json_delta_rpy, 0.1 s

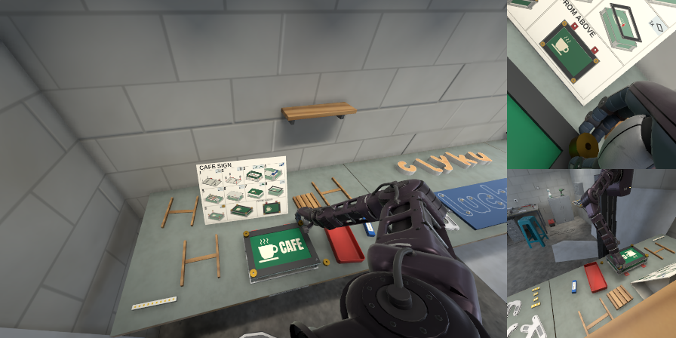R 404 -429 897, 0 0 -100, 99 -13 0, 21, tips 12 22 104, 20 56 105, 5 56 106, -8 34 50, -18 33 45. Base. Head -28 42. Camera 124 -44 1608, 66 -34 -67, -47 -89 0

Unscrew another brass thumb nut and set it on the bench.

{"arm": {"position": {"x": 0.4, "y": -0.6, "z": 0.1}, "rotation": {"roll": 0.4, "pitch": -0.2, "yaw": -9.8}, "grip": 0.33}}
